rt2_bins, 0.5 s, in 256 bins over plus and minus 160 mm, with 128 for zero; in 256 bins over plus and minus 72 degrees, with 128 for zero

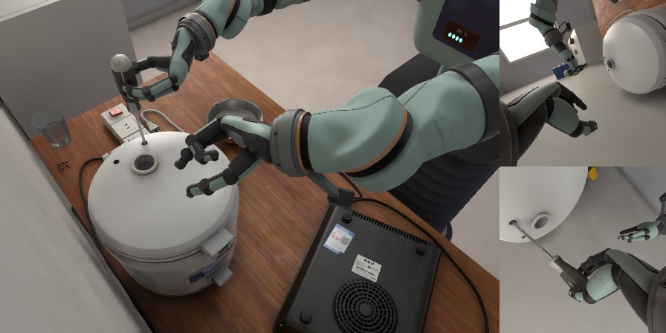R 683 -270 391, 91 -41 -8, 41 91 -5, 23, tips 12 21 104, 19 57 105, 5 56 105. L 723 -46 427, 85 -25 -47, 28 96 0, 15, tips 13 -20 104, 13 -59 105, 5 -37 62. Camera 834 185 778, -39 -45 -80, -76 65 1

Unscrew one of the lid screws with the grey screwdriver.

0 127 127 129 128 128 144 228 128 128 128 128 128 128 128 128 128 128 128 128 128 128 128 207 128 128 128 128 128 128 128 128 128
